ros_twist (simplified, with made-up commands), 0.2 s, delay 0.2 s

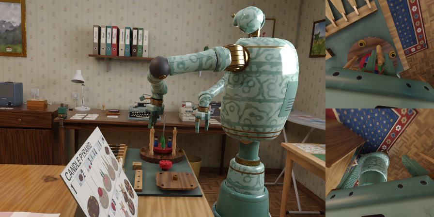R 370 -173 86, 0 1 -100, 0 -100 -1, 110. L 433 263 164, 17 2 -99, 8 -100 0, 19. Base. Camera -486 1351 483, 61 -78 -15, -78 -62 5

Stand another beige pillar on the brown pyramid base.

right_twist: {linear: {x: 0.000, y: 0.000, z: 0.000}, angular: {x: 0.00, y: 0.00, z: 0.00}}
right_gripper: {position: 0.110}
left_twist: {linear: {x: 0.005, y: 0.003, z: -0.018}, angular: {x: 0.00, y: 0.00, z: 0.00}}
left_gripper: {position: 0.000}
cmd_vel: {linear: {x: 0.000, y: 0.000}, angular: {z: 0.00}}
